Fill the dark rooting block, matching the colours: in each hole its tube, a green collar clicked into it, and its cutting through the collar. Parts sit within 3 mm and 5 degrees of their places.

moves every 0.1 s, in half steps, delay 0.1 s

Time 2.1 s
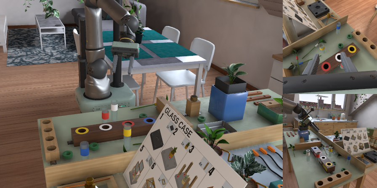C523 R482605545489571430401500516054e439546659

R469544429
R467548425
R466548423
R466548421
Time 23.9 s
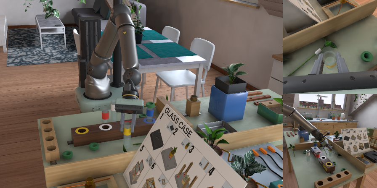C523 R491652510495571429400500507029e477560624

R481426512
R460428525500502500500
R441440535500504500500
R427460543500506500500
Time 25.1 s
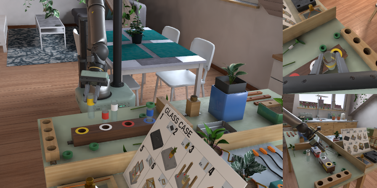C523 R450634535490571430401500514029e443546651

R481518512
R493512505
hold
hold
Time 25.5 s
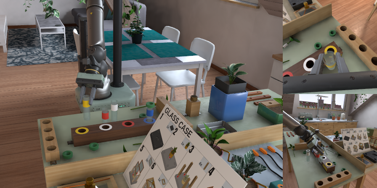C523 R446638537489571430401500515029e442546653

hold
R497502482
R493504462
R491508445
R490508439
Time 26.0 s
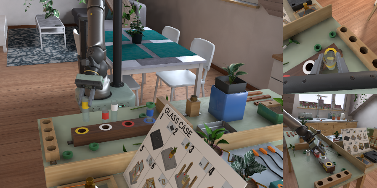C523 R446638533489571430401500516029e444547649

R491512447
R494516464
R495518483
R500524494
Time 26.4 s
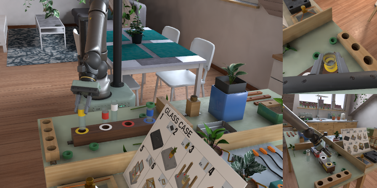C523 R444641522489571430401500516029e450549638

R500532500
R500540500
R501536502
R501526502
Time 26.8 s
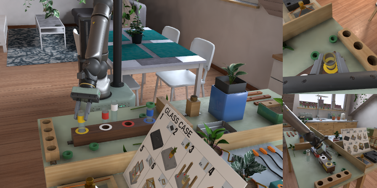C523 R444649521489571430401500515029e456551633

hold
hold
R500502500
hold
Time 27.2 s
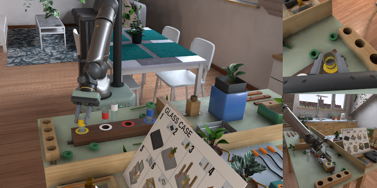C523 R444652521489571430401500515029e461552631

R500502500500500500525
hold
hold
hold
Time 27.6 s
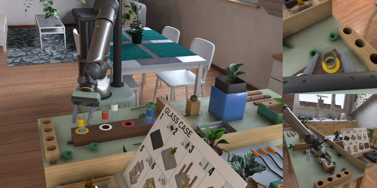C523 R444652521489571430401500515054e462552631

hold
hold
hold
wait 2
R502484510
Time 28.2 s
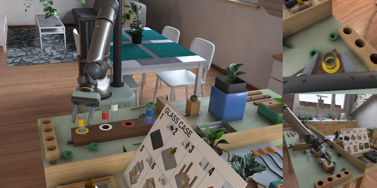C523 R444652521489571430401500515054e462552631

R504464520
R504442524
R504430520503500501500
R505438507507496501500
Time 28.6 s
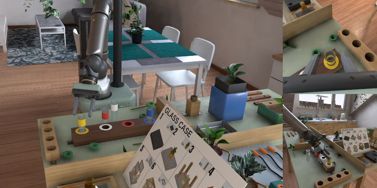C523 R445642525489571430401500516054e453549638

R510460494512488502500
R514474486514486503500
R512484487514486503500
R512496487512488502500
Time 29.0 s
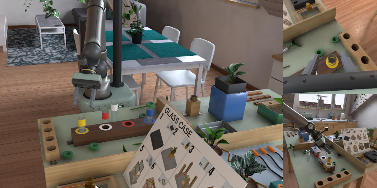C523 R447634524493577436400497508054e446548643

R510500487510490503500
R511500489510490503500
R511502489512488502500
R509502490512488502500
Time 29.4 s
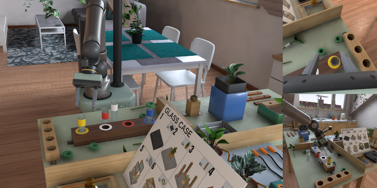C523 R449634521497582442400495499054e446548638

R506502489512490502500
R508502488512488504500
R514510486517484504500e446516457
R515518483520482502500e434524445
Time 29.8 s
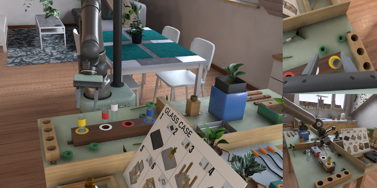C523 R451634519500587451401493489054e440550633

R514518481520480502500e434530439
R518528482523476504500e431542427
R520552479528472506500e419566403
R520570479533468506500e413594387
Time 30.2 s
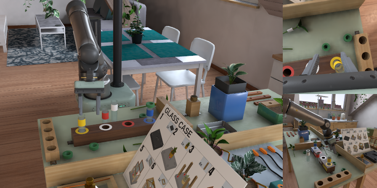C523 R454640515504594467404494471054e426557619

R515574483530472505500e424606393
R511568489525476503500e439606410
R508552493516484502500e459586437
R505534496510490503500e477560460
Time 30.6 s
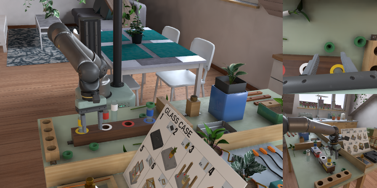C523 R457655512505599489413499451054e409579596

R504514498e490530480
R502504499
R501500502500500500500
hold
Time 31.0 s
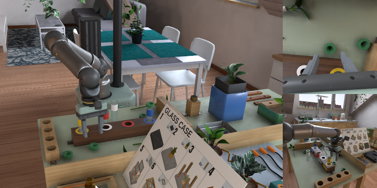C523 R458658511504600492414500449054e406587590

R500502500
R501514497
R501530497
R501540497
R503544497
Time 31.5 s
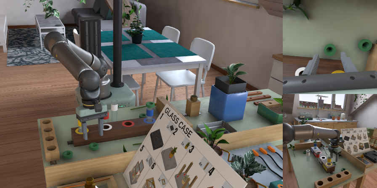C523 R458662511504600492414500449054e406588590

R503544497
R504540498
R502528499
R501520497
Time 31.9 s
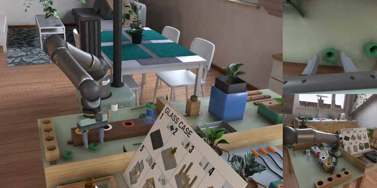C523 R458671510504600492414500449054e406592587

R499510498
R500504500
hold
hold
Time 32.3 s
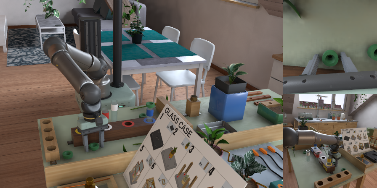C523 R458674510504600492414500449054e406593586

R500500500502500499460
R500500500502500499460
R500500500500500500460
R500498500500500500490
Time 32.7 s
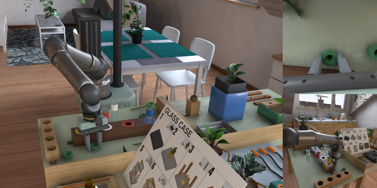C523 R458674510505600493414500449036e406593586

R500498500500500500490
R502500499500500500490
hold
hold
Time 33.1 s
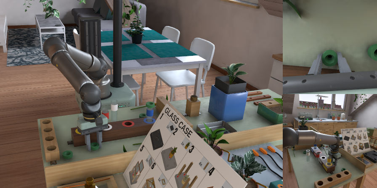C523 R459674510504600493414500449036e406593586

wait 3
R499480498
R500456496
R502430495e505482511
R503412497e503482512
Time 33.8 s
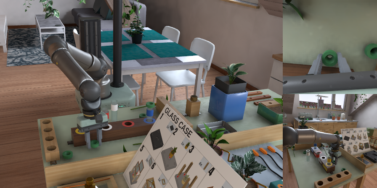C523 R459669509505600493414500449036e406591587

R499400498e500486511
R499398503500502500500e499490507
R493404516500512500500e499476518
R486416529500524500500e497458536
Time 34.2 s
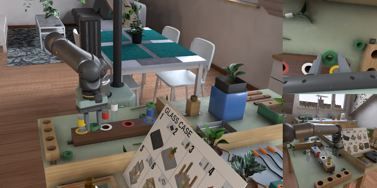C523 R459648509505600493414500449036e406588589

R477444550500538500500e489448552
R473474565500550500500e480446567
R468492574500558500500e480446573
R467502572502558499500
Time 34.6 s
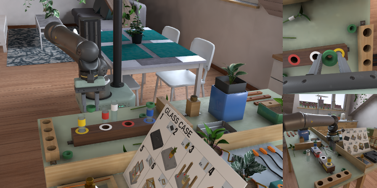C523 R454635520502600491403500475036e404577601

R474510563502552499500
R481516549502544499500
R487518531501532502500
R492516516500520500500
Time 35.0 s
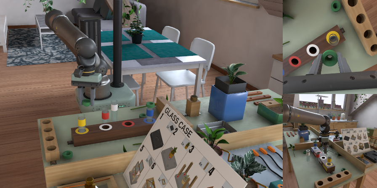C523 R448637534499600491401500515036e402567615

hold
R498502501500502500500
hold
hold
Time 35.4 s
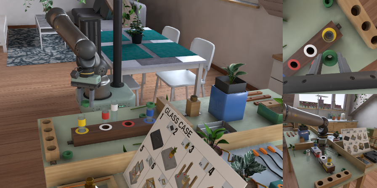C523 R447639536498600492403500525036e402566617

R494504481
R489508463
R487512451
R487512453
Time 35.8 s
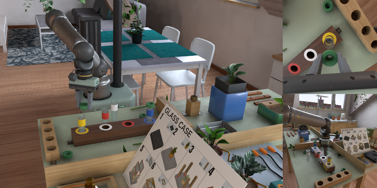C523 R446640530498600492403500525036e402568614

R493518466
R498520486
R498520496
R499520498
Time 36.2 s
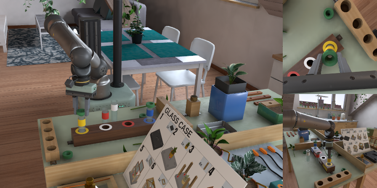C523 R444644524498600492403500525036e402572608

R500520500
R500524500
R500530500
R500534500
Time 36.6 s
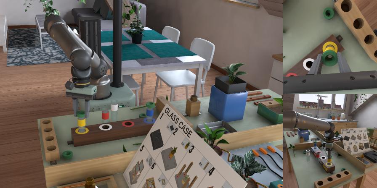C523 R444645524498600491403500525036e402573607

R498536501
hold
hold
R498522501
R498508501
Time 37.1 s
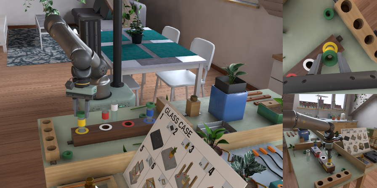C523 R444646524498599490403500525036e402572608

R500498500e494506496
R501490502
R500488500
hold
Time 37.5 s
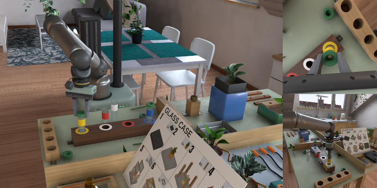C523 R444645524498600491403500525036e401573607

hold
hold
R501506502
R501512502500500500519
hold
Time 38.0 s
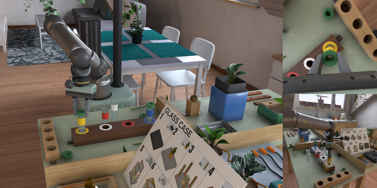C523 R444644524498600491403500525036e402573607

hold
hold
hold
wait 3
R500484506
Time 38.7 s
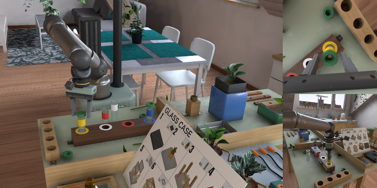C523 R444645524498600491403500525054e401573607

R503468514
R505460517498500501500
R509462518496500502500
R519470531491500504500
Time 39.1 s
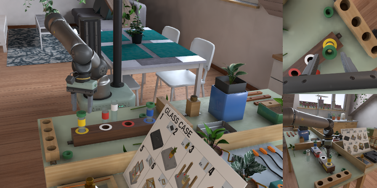C523 R445640527498600491403500524054e402570611

R532480545484500504500
R541488563480500504500
R547492574478500505500e534446588
R552494578479500506500e542450591
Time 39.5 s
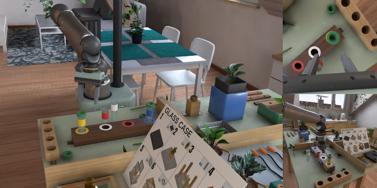C523 R451635537495598480403500525054e407560624

R553498578478500505500e548458591
R553502578478500505500e538470582
R552506578479500506500
R550514575479498506500
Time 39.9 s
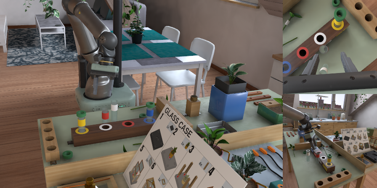C523 R463634554490592463403500525054e416551644

R548524571480498504500
R541534557482500503500
R527538541486500503500e517496499
R516534524492500501500e514496492
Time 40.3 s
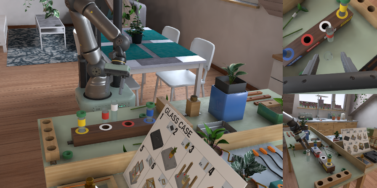C523 R473639569487585449403500524054e419549651

R507524512496500500500
R504512505498500501500
hold
hold
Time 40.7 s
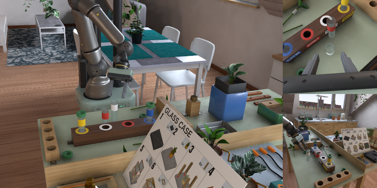C523 R476645573486582445403500524054e422549650

R500500500
R499502498
R497514488
R493528477
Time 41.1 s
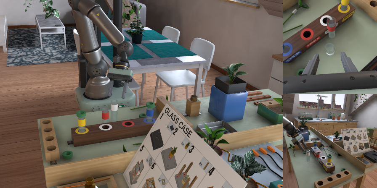C523 R476645572486582445403500524054e422549650

R492536471
R492536471
R495530476
R495522483
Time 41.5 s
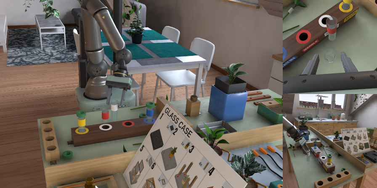C523 R474653566486582445403500524054e435547650

R498512490
hold
hold
R500500500500500500471
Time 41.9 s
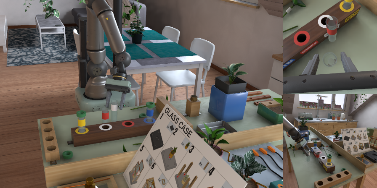C523 R474655564486582445403500524054e443546651

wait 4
R500500500500500500495
hold
hold
R500478500
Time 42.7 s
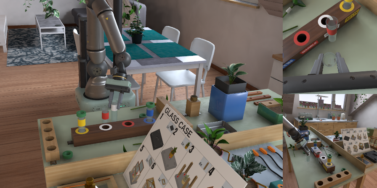C523 R474655564486582445403500524030e443546651

R498454496e429504495
R495430489e415508494
R498412479e417512493
R494402470e432514493
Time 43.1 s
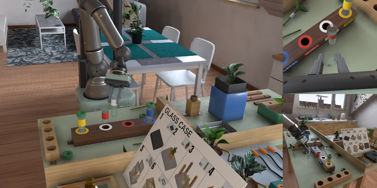C523 R473646563486582445403500524030e430547650

R493402462498500501500e456510494
R491412445e486504493
R490428433e515498489
R489458431e539494489
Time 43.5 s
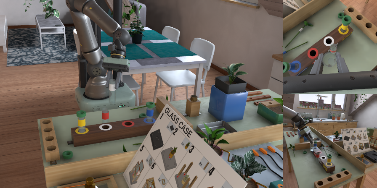C523 R472625554486582445403500524030e419549648

R489484435e560490495
R489498437e579488498
R490508450e561494490
R492520464e510504472
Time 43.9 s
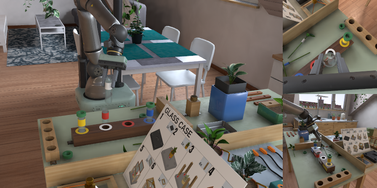C523 R469619540486582445403500524030e432547647

R494530470
R495534472
R496546480
R498564490
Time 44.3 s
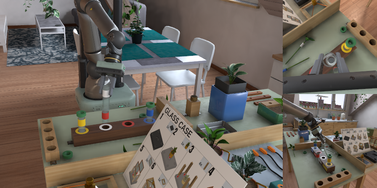C523 R468625532486582444403500524030e431549638

R500562496
R500542500
R500522500
R501508502
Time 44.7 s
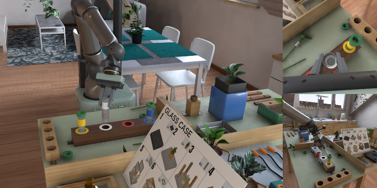C523 R467637531486582444403500524030e429551631

hold
hold
R500502500
R500514500
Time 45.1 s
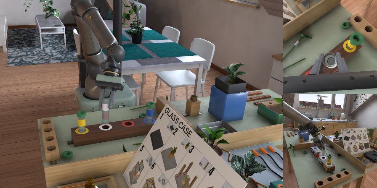C523 R467638531486582444403500524030e429552631

R500526500
R500528500
R498528501
R500534500
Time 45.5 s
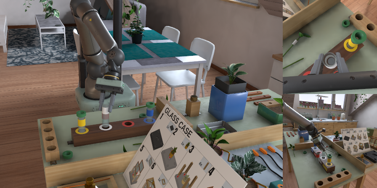C523 R467643531486582444403500524030e428552628

R500542500
R501536502
R501526502
R501514502
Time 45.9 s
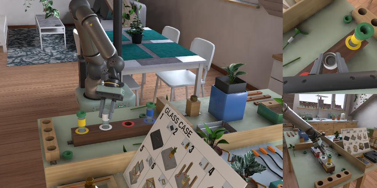C523 R467651531486582444403500524030e428554624

R500506500
hold
hold
R500502500502500499524
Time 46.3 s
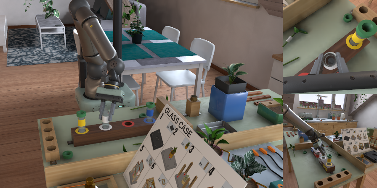C523 R467652531486582444403500524030e428555622

Re491502495
hold
hold
R501500502
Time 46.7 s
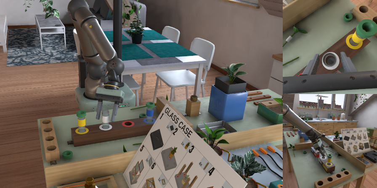C523 R467653531486582445403500524054e427555622

hold
hold
hold
hold
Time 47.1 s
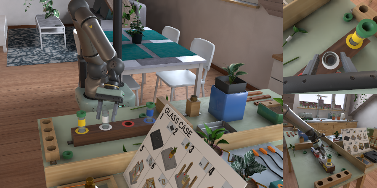C523 R467653531486582445403500524054e427555622

hold
hold
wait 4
R502486510
R504468520
